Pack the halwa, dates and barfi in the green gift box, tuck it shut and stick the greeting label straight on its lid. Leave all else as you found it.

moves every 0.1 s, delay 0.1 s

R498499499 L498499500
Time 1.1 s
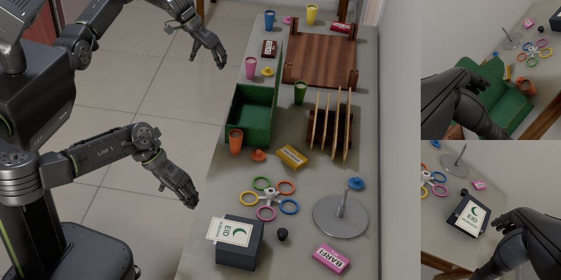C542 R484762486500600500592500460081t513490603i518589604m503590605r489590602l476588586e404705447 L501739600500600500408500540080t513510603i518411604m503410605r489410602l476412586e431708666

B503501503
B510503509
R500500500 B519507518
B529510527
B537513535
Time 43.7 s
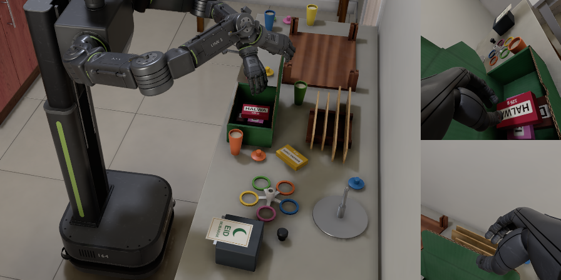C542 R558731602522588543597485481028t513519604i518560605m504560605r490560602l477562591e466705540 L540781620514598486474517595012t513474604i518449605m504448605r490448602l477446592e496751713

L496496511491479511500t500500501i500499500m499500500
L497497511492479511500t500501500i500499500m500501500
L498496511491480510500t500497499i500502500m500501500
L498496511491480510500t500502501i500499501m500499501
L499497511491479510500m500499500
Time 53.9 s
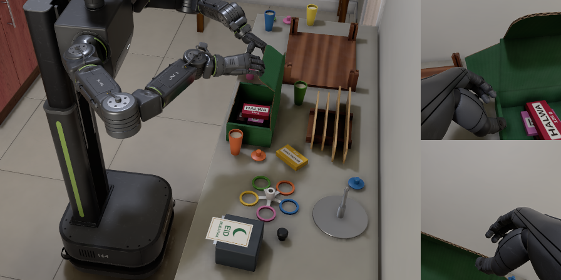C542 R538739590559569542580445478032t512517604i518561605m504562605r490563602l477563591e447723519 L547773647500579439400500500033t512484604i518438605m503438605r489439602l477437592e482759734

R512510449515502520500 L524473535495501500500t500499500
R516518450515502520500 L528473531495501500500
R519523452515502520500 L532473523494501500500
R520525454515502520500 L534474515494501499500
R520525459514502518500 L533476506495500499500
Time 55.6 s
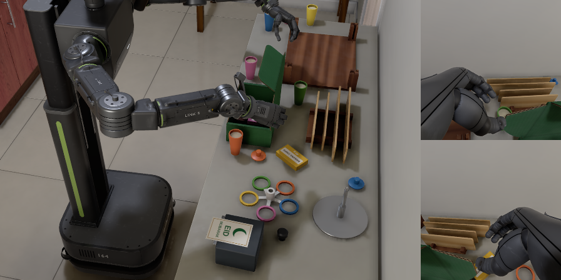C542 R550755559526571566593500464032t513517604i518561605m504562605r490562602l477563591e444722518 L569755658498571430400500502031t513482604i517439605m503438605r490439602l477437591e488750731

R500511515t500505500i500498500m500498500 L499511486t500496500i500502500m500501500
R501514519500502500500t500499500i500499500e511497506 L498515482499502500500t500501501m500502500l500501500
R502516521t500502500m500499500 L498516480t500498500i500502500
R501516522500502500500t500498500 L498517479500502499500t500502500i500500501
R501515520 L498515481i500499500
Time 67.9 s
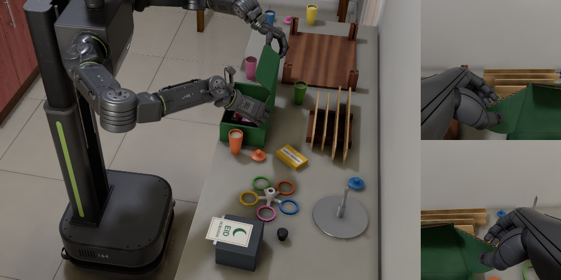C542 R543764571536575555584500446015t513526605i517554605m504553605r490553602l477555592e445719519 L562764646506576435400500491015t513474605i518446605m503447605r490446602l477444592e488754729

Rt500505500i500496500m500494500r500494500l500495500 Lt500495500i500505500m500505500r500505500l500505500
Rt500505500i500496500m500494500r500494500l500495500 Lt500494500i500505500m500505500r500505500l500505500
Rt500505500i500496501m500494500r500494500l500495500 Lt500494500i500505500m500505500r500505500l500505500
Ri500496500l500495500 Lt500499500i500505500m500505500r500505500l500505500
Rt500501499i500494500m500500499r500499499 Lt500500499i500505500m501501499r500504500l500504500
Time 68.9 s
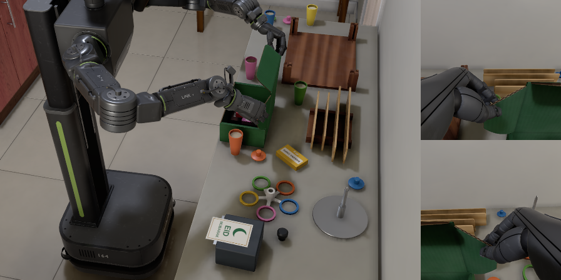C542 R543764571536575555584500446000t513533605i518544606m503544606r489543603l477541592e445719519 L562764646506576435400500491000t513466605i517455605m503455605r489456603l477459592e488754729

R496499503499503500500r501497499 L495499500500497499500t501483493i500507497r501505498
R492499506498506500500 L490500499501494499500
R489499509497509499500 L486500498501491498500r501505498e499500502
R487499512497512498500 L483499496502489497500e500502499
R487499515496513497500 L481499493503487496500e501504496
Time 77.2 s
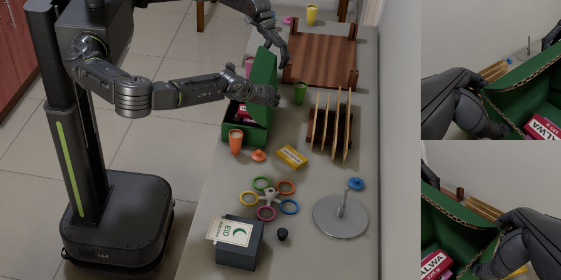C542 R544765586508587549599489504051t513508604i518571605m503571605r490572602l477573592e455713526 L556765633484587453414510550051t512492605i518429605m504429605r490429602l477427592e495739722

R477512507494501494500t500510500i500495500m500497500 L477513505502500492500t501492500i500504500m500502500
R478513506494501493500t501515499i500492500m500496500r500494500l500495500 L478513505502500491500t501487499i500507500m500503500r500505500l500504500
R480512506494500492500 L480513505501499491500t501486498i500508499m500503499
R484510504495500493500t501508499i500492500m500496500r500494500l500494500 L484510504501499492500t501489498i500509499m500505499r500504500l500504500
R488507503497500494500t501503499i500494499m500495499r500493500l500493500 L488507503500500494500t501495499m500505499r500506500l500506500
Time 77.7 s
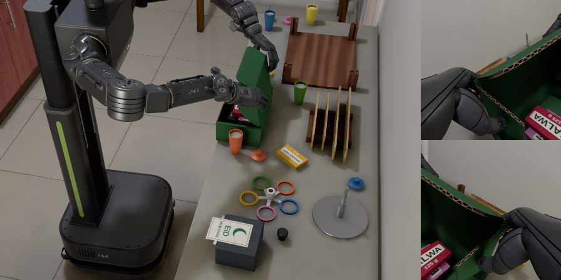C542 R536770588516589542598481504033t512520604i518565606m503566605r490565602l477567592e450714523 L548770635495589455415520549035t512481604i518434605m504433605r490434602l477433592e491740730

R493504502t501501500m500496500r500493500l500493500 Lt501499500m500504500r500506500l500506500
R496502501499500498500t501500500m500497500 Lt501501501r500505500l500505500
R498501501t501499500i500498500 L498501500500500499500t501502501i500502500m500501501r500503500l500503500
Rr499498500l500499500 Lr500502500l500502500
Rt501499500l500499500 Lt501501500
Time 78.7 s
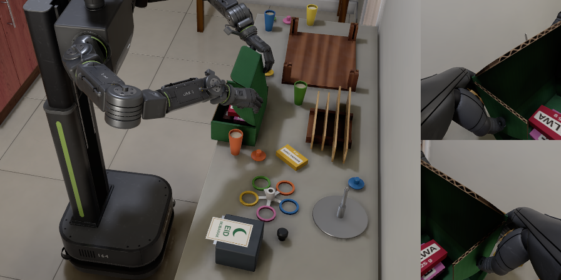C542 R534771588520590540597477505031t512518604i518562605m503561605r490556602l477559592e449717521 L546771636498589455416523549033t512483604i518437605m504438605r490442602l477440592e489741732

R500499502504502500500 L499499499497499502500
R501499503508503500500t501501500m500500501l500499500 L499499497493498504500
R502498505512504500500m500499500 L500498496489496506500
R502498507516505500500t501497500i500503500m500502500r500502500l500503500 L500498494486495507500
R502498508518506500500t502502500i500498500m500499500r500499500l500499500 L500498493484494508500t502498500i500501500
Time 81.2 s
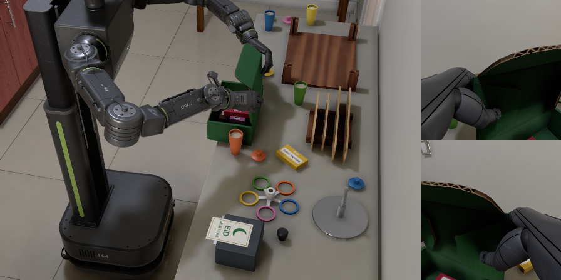C542 R537770593526571566597479485013t511527603i518553604m504553604r490550602l477552592e447730519 L546770631491570429408521532005t512469603i517451605m504451605r490454602l477452592e487748733

Rr500499500 Lt499495498m500501499
Rt500505499i500496499 Lt499494498i500506498m500502499r500502500l500501500
hold
Ri500496499 Lt500491497i500508498m500502500
R498499501500500499500m500499500r500499500l500499500 L497500501500500499500t500488495i500508497
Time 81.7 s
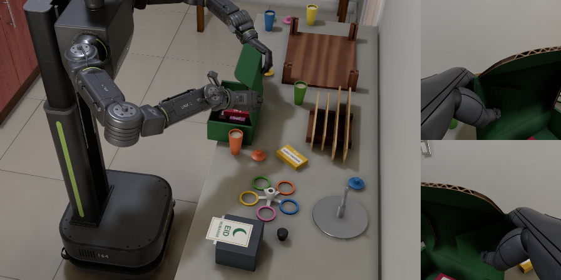C542 R537770593526571566597479485012t511528603i518553604m504552604r490550603l477551592e447730519 L546770631491570429408521532003t511468604i518452605m504453604r490455603l477454592e487748733

R496500501500500498500i500496499 L495501501500499497500t500488496m500502499r500503499
R493502502499500495500t500506498 L493502502499498495500i499509497m500503499l500501500
R490503502499500493500i500496499 L490503502498497493500t500486495i499510497
R489505503499500492500t500507498i500495499m500499500r500499499 L489505503497497492500t500484494i499511496m500504499r501504498e490513507
R488506503499500491500t500508498i500493499m500498500r500497499 L488506503496497492500t500482492i499512495m500504498e489515507
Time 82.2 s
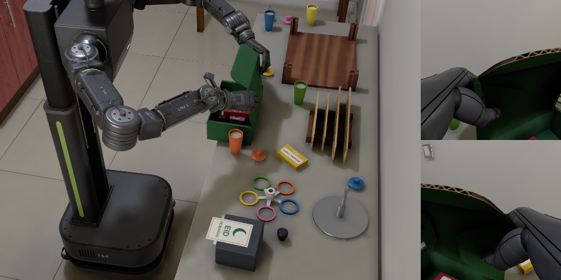C542 R535770593529570565595474485010t511529603i518552604m504552604r490549603l477550592e445733518 L544770632496570428408526530002t512468604i518452605m504453605r489456603l477455592e486750734

R489507503499500491500t501510497i499492498m500497499 L488507503496498492500
R489507503500500491500t501511496i499492497r500497499 L489508502496498492500
R491506502500501493500t500511496i499491497m500497499r500496499 L491507502497499493500
R493504501500501494500t500511496i499491497m500496499r501496498 L494507501
R496503500
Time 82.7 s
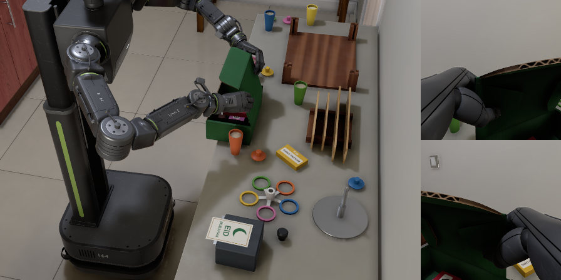C542 R531772594538566565592463485003t512534602i518550604m503550604r489548602l477550592e441742517 L540771632506566425411538526002t512467603i518453605m504453604r490454603l477455592e481756737

Rt500512495i500489496m500495498r501496498l500498500 L499505500
Rl500497500
Rt499512495r500497499 L500504500
hold
Rt499513495m501495498
L500504500500499500500
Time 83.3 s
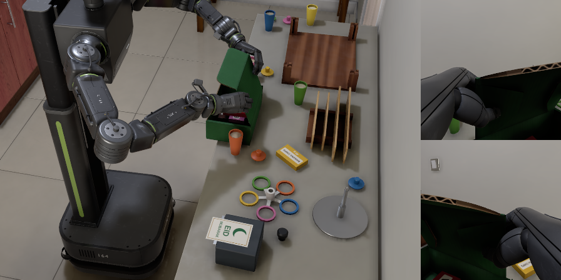C542 R530772594540565564590460484002t512534602i519549604m503549604r490547602l477547592e440744517 L540772633507565425412539526002t511467603i518453605m504453604r490454603l477455592e480757737

R498503500500500500500 L499505500
R496504501500500499500 L497506501499500499500
R493506502500501497500 L493507502498500497500t499483493i499510496
R491508503500502495500 L491509503497500496500
R490511503500502494500 L490511503497500495500
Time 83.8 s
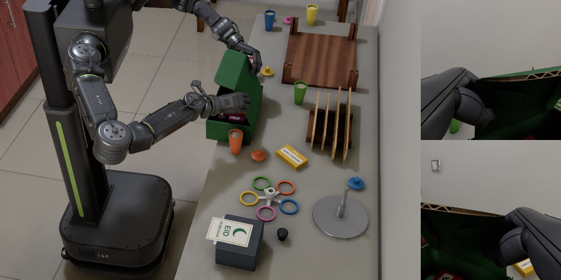C542 R529773595541564564589458484002t512534603i519548604m504548604r490548602l477547592e439745517 L538772633508564424413542526002t511468604i518453605m504453604r490454603l477455592e479759738

R491513503501503493500 L491513503497499494500
R496514502501503493500 L495514502497499494500
R501514501501502493500 L501515501497498495500
R506512499501502495500t500515494i499493498m500494498r500494498l500499500 L506513500497499496500t502481492i500506497r501507497l500501499
R510511498501501496500e503512506 L510512499497499497500
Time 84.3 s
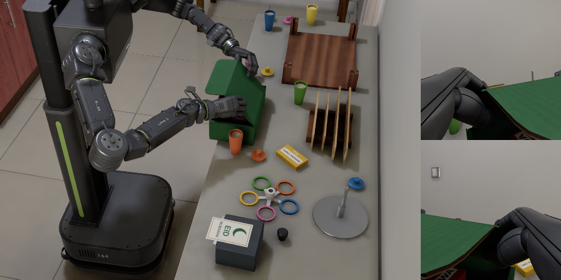C542 R527777595550559563584450481002t510532603i518546603m504548604r490550602l477547592e435753518 L536776634514560421417550523002t509469604i517456604m504453604r490452603l477454592e474766738

R513510498501501497500t501517493i499495499 L513510498497499498500t503480491i500504498r500508496
R515509498 L515509498497499499500t503479491i499503499l501501500
R516509497501501498500t503518493i499497499r501493497l500498499 L516508498498499499500i499502499r500508497
R516508497 L517508497t504478491r501508497
R516508497500500499500 L516507497499500499500t505478491
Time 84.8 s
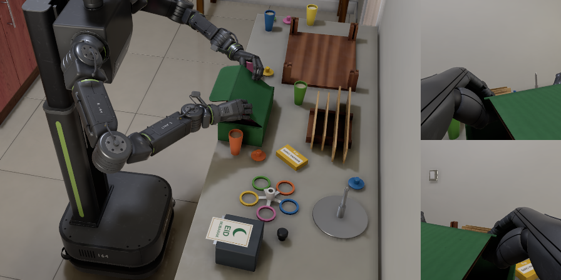C542 R532779595553557563581445480003t509531604i518544604m504548604r490551602l477547592e437758520 L541778633518557419419555521003t508471604i517457603m504453604r489450603l476453592e473770735

R515507497500500499500t503519492r500494498 L515507497i500501500l502503499
R513506498 L512506498499500500500r501509496
R509506499501500500500t504520492i500498499 L509505499
Lt506478491r500508496
R503504500 Ll501503499
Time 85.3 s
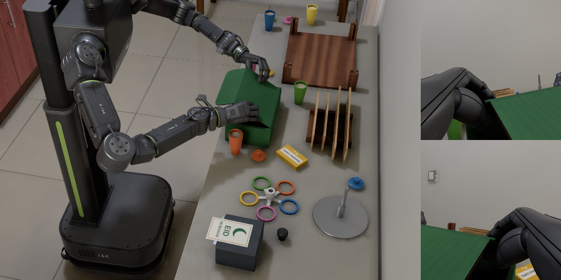C542 R537780594555556563580443481003t509530604i517544604m504548604r490551602l477548592e439760522 L546780632519556419421557521003t509471604i517457603m504453604r490450603l477453592e476770733

Rl501498499
Lr501507497
Lt506478491
hold
L501503499i501500500r500507497l500503499
R502502500502501504500t505520492i500499500l501499500 L502501499500500504500t506478491
R503499500502501506500 L503498499500499506500
R506494499503501510500 L505493498501499511500r500506497
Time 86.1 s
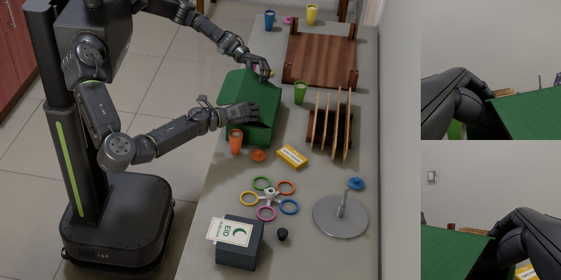C542 R538780594555555563580443480003t509530604i517544604m504548604r490552602l477548592e439761522 L547780632519556419420557520003t509471604i518457604m504452604r490450602l477452592e476770732

R508490499504502514500 L508490498503499514500t507478491
R510488498503502517500 L510487498505499517500
R509488498502502518500t504514495m500496498r500495498 L510487498507498517500t505484494m500504498r500504498l500502499
R507489497500501517500t501504499i500499500m500499500r500499500l501500500 L508489500507498515500t501496499m500501500r500501500l500501500e521456499
R503491497499501514500t500499500i500501500m500501500r500501500l500501500 L505491502508499512500t499501500i500499500m500499500r500499500l500499500e516463499
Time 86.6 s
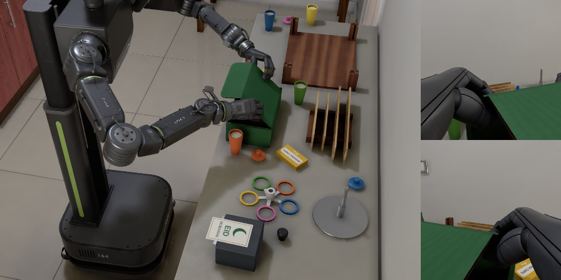C542 R541776593546562564588458477003t509531604i518545604m504548604r489551602l477548592e445749521 L550776631510562422412542522003t510470604i518456604m504452604r490450602l476453592e483759733

R498492496497500510500t500498500i500501500r500502500l500502500 L501493505507500508500t500502500m500499500r500499500l501498500e511468501
R495494496496499507500t500498500i500502500m500502500r500502500l499503500 L498494506507501505500t500502500i500498500m500498500r500498500l500496500
R493494496495499506500t500499500i500502500m500502500r500502500l500503500 L496495507507501503500t500502500i500498500m500498500r500498500l500496500
R493495496495498505500t500499499i500502499m500502499r500502500l500503500 L496496507507502502500i500498500m500497500r500497500l500496500
R493496496494498505500t502493500i500509500m500509500r500507500l500509500 L496497506507502501500t502506499i500490500m500491499r500492500l500492500
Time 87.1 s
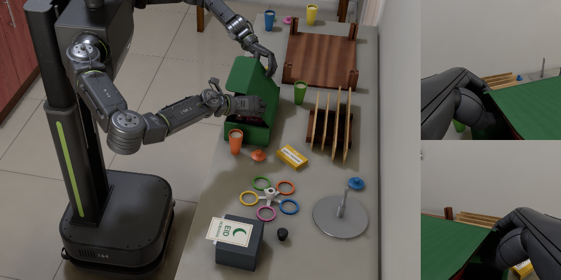C542 R540774591537570561593470478012t509526605i518549605m505552605r489554603l476550592e448738520 L551774633503570428408529525012t509475605i518452604m504449605r490447602l477450592e487747734

R493496496494497505500t504490499i500514500m499513500r500509500l500510500e502475499 L497497507508503501500t504509499i500485500m500487499r500490500l499488500
R494496494492496505500t505490500i499513500r500506500l500509500e503472501 L498496508509504500500t505509499i499485500m500491500r500494500l500491500e502488501
R494496493490495506500t504493499i500505500m499503500r500502499l500506500 L499496509511506500500t504507500i499494501m500497501l500494500e505478498
R496496491488494506500t501499500m500498500 L500496510513507499500t501502500i499500501m500501501e505475498
R497495489486493506500t500502500 L503495510515507498500t500498500i500503500
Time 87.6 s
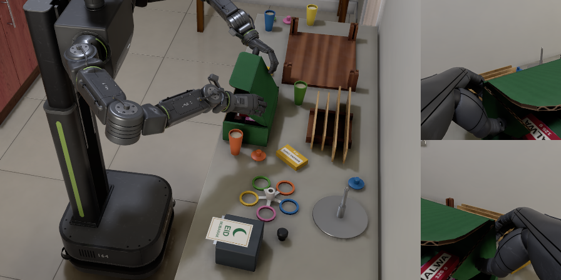C542 R538773589529578556596475485037t513515604i517563605m504564605r489563602l476562592e448728519 L550773636499578437409525532037t513486604i518436605m504437605r490437602l477437592e488740734

R501493486485493505500t499503501 L507493511516507497500i500502500
R504491483483493505500t500503500i500498500m500498500r500497500l501497500e507466510 L510491510517507496500t499496501i500503500m500503500r500503500l500503500
R507489481483494504500i500499500m499500500e506473509 L514490510519508494500t499499500i500501500m500501500
R509488479484495502500t501510499i500496500m500498500e504481507 L516489508519509492500t500493499i500504499m500502499r500503500
R508489479487496501500t500500501i500499500m500500501e503488505 L516489506519510491500t500498500i500502500m500502500
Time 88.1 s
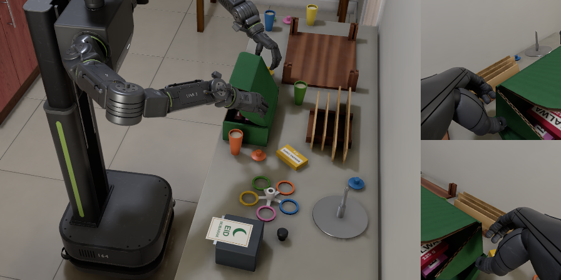C542 R539771583519590540598480499031t513518604i518561605m504561605r489560602l477561592e450715522 L553771641497590456413520546030t513483604i517440605m504440605r490440602l477438592e490731732

R506490480489496500500t500507499i500497500m500498500e500493502 L515490504517510491500t500495500i500503500
R503493486t499498500i500499500m500498500e499497500 L510492502512508493500t501488497i500506499m500504499
Rt500506499i500497500 Lt500497500i500501500m500501500
Rt500497500i500500501 L501498501t500504501i500498501m500499501
Ri500501500 Li500496501m500498501
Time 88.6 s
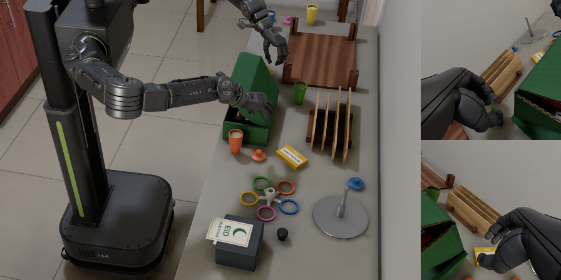C542 R541768576516594529598481506023t513523604i518558605m503559605r489559602l477561592e449712523 L559768643502597475422517560016t513473603i517445604m504443604r490441602l477439592e493726728

R499499500t500496501i500501500
hold
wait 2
Rt500501500 Lt500499500i500501500m500501500
R497497502501501500500t500506500i500495500m500495500r500496500l500496500 L499500500500501499500t500494500i500506500m500506500r500505500l500505500
R494494504502502499500 L501501499500503499500
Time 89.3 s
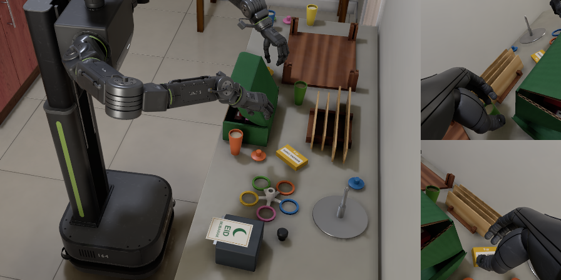C542 R541768575517594528598481506025t513520605i518558605m503558605r489559602l477560592e449712523 L559768643503597476422517560024t513479605i517442606m504442606r490441602l477439592e493726727

R488488507504503498500t500505500i500495500m500495500r500496500l500496500 L502503497501506499500t500495500i500506500m500506500r500505500l500505500
R483483510505504497500t500505500i500495500m500495500r500496500l500495500 L504504495501508498500t500496500i500506500m500506500r500505500l500506500
R479479512507504497500t500504500i500495500m500495500r500496500l500495500 L505506493502510497500t500496500i500506500m500506500r500505500l500506500
R478477513507505496500t500505500i500495500m500495500r500496500l500494500 L506507493502511497500t500496500i500506500m500506500r500505500l500506500
R477476513508505496500t500505500i500495500m500495500r500496500l500494500 L507507493502512497500t500495500i500507500m500506500r500505500l500506500
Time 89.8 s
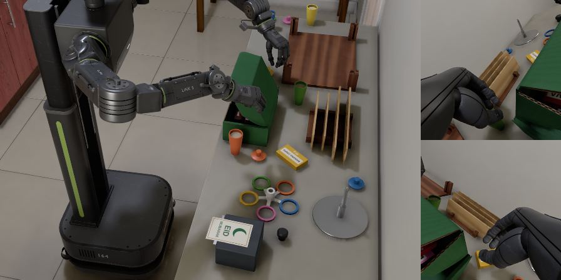C542 R536762579521592533598478500009t513529605i518550605m503550605r489552602l477553592e445712520 L561770641503597477429518568007t513471605i518452606m504452606r490450602l477449592e495728725

R476475514508506496500t500505500i500495500m500495500r500496500l500494500 L507507493502512497500t500495500m500506500r500505500l500506500
R476475514509506497500t500505500i500494500m500495500r500496500l500494500 L507507493502512497500t499495500i500504499r500505500l500505500
R477476515509506497500t500502500i500497500m500499500r500494500 L506507492502512497500m500501499r500504500
R479477520508505496500t500508497i499495498m500498499r500494500 L505506490502513497500t500493498i500505499m500502499
R483480527508505496500t501516494i499490496m500495498 L502505485501514496500t502486494i499509497m500504498
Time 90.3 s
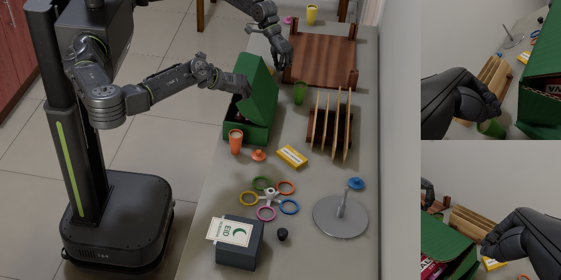C542 R528752584528586542596474489000t513534605i518543606m503544605r489545602l477544592e438714516 L564773638503598480442518579000t512466605i518457606m504458605r490457602l477456592e497732720

R490484538508505496500t502517493e517497508 L498504479498514496500t502486494m500504498
R497489550508505496500t502507498i500498499m500498500e533494517 L494503472496515495500t501497499i500503499m500501499
R503493559507505496500t501503499i500499500m500499500e546493526 L491502467495514495500
R507497563506504497500i500501500e552493533 L489500465496512496500t501497499i500503499
R508501561i500499500 L488500465497508497500i500502499
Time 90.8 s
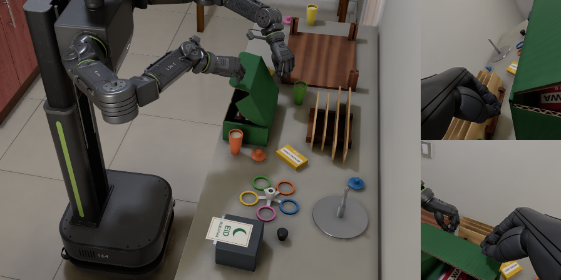C542 R526747601536580547593470480000t511535604i518542605m503542605r489542602l477544592e446712520 L563774628504597476460524588000t512465604i518458605m504459605r490458602l477456592e500737712

R508505556503501498500 L488499467
R504509545 L489500471
R499513533501500498500 L489500476t501497499e503497486
R494516520500500497500 L488501483i499500500
R489517511499500495500 L487502489
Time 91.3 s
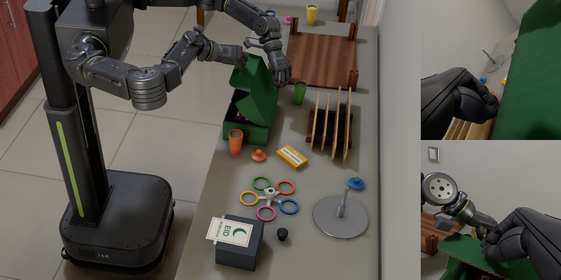C542 R528750620538578549592469477000t512535604i518542606m503542605r489542602l477544592e463713533 L559775616505596474465526590000t512466604i518460605m504459605r490458602l477456592e501738705

R485518507499500494500e507514504 L486504493
R483518505499500493500 L486504496t501496498
R483518505498500493500 L486505498i500501499
R484519505498500493500t501505499 L487505499
R485519504498500493500 L488506500
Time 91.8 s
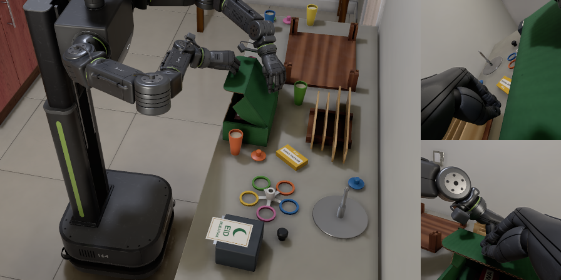C542 R523757623545576548589461478000t512535604i518542606m503542605r489542602l477544592e466718535 L554776613505596474465526590000t512466604i518459605m504459605r490458602l477456592e501737706

R486520504498500493500t501504499 L488506501
R486520504498500492500t501503499 L489506502i501500500
R487521503498500492500e506520506 L489506502t500496499
R489522503498500490500 L491506502
R492522502498500489500t501504499 L492505502
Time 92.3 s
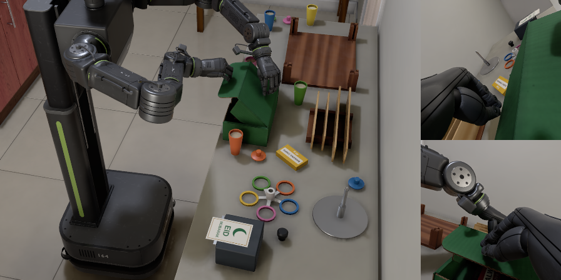C542 R518765624553572545585451479000t512536605i518543606m503542605r489542602l477544592e468726536 L550779614505596474465526590000t512466604i518460605m504459605r490458602l477456592e500737708

R496523501497500487500i499497499e502532503 L494504502
R499523500496500485500e499539503 L495503501
R503523499496500483500e495543500 L496502501t501497499
R506521498496500482500e492543500 L497502501m500501500
R509520498495500481500i500498499e490542500 L497501500
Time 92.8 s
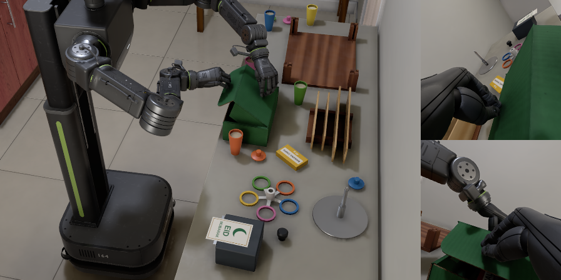C542 R518774624566562543574435482000t512536605i518543606m503542605r490540601l477544592e469739538 L548781614505596474465526590000t511465604i519459605m504459605r490458602l477456592e500738710

R511518497495500482500t501503499e489538501 L497502500
R510515497496500485500e490531501 Lt502490496i499504498m500503498
R508510498497500488500e492522500 Lt503482492i499508496m500505497
R505506499l499501500 Lt504481491i499509496m500506497
R503503499 Lt504485493i498508496r500504500l500504500
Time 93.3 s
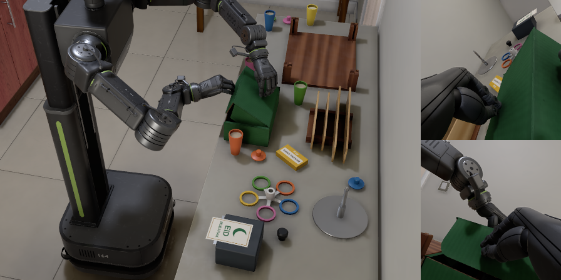C542 R521780623578549540558420486000t511534605i518541605m503542605r490540601l478543592e465753538 L548781614505596474465526590000t511462602i519461604m503459605r490458602l477456592e500738710

Lt502493497i497503498m501504498
Lt501500501i497500500m501503500
L498501501
Rt501504499 Lt502499501i499503499m501503499
hold
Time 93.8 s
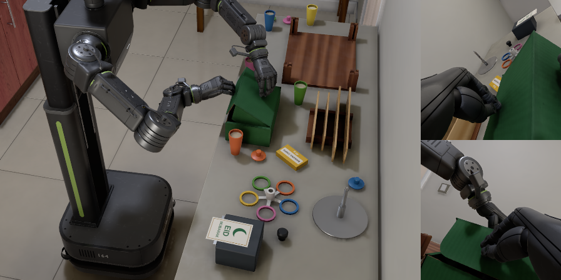C542 R522780623579548539556419486000t511534605i518541605m503542605r490539600l478543591e464755539 L548781614505596474465526590000t511460602i518461605m502459606r490461602l477460592e500738710

Ri500501500 Lt502499499i500503499
Lt501502500i501501500m500502499
hold
Rt501503499i501501500 Lt501502500
Lt500502500i501500500
hold
Rt500503499 Lt500502500
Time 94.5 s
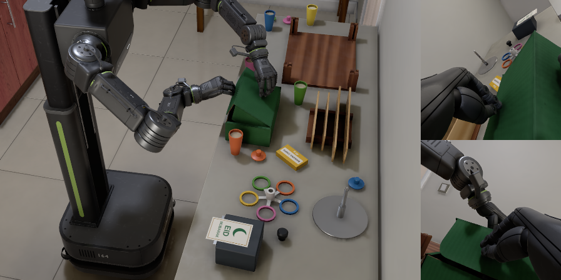C542 R522781623579548539557419486000t512534605i519541605m503542605r490539600l478543591e464755539 L548781614505596474465526590000t511461602i519461604m502459606r490461602l477460592e500738710

Lt500502500i500499500
hold
Ri500501500 Lt499502500
Li501498501
hold
Lt499502501
Rt501503499
Lt499502500i501499500
hold
